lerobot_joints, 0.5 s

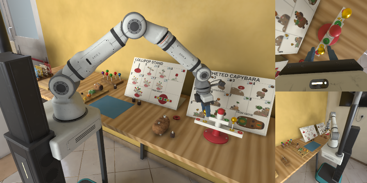R joints 58 47 83 3 35 -3, 430 -573 129, 16 -20 -97, -84 -54 -3, 43. Torso joints 558. Base. Camera -457 -675 631, 79 45 -43, 49 -87 -1
{"j1.pos": 57.8, "j2.pos": 46.8, "j3.pos": 83.3, "j4.pos": 3.0, "j5.pos": 35.1, "j6.pos": -2.8, "grip.pos": 39, "t1.pos": 557.6, "forward.pos": 0.0, "left.pos": 0.0, "turn_left.pos": 0.0}

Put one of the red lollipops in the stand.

{"j1.pos": 52.5, "j2.pos": 38.1, "j3.pos": 92.2, "j4.pos": 0.7, "j5.pos": 34.7, "j6.pos": 4.2, "grip.pos": 39, "t1.pos": 557.5, "forward.pos": -0.1, "left.pos": 0.0, "turn_left.pos": 0.0}
